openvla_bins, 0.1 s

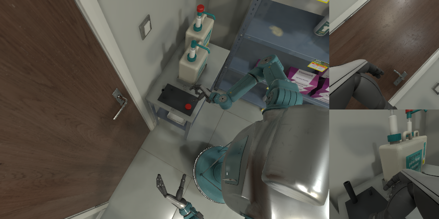R 171 -94 1094, -73 25 64, -3 -94 34, 43, tips 15 7 124, 15 86 125, 6 43 74. L 34 315 810, -1 -96 28, 100 0 6, 96, tips 15 12 123, 21 -106 124, 4 -106 125. Base. Camera 1131, -6 -35 -93

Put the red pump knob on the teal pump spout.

132 139 138 128 126 126 112 128 128 128 128 128 128 128 128 128 128 128 128 128 128 128 255 128 128 128 128 128 128 128 128 128 128 128 128
